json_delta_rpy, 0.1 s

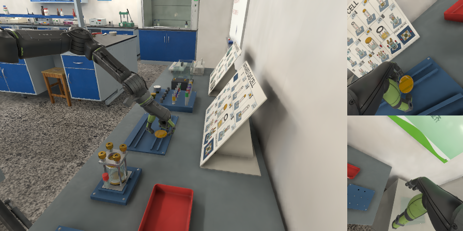R 502 -147 423, 0 0 -100, 100 0 0, 96, tips 15 -12 123, 21 106 124, 4 106 125, -13 107 122, -28 104 102. L 451 528 16, 1 -1 -100, -97 -25 -1, 35, tips 15 -12 113, 15 -81 113, 6 -45 66, -9 -41 59, -22 -41 53. Base. Camera 787 -55 467, -38 79 -48, 90 44 1

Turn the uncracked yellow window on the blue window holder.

{"right": {"position": {"x": -0.4, "y": -0.2, "z": 0.1}}, "left": {"position": {"x": 0.0, "y": -0.1, "z": 8.3}, "rotation": {"roll": 0.2, "pitch": 0.0, "yaw": 0.0}, "middle": {"middle_x": 0.0, "middle_y": 0.5, "middle_z": 2.4}, "ring": {"ring_x": -0.5, "ring_y": 0.0, "ring_z": 0.9}, "little": {"little_x": -0.1, "little_y": 0.0, "little_z": 1.5}}}
